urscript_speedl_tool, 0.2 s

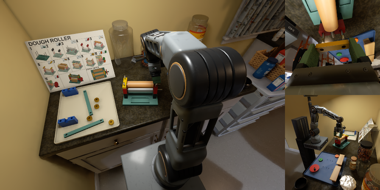R 71 431 479, 20 98 0, 0 0 100, 75. Base. Camera 602, 0 78 63, 100 0 0

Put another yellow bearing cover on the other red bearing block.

speedl(in_tool([0.001, 0.005, 0.015, 0.00, 0.17, 0.00]), a=5)
rq_move(78)
set_base([0.000, 0.000, 0.00])
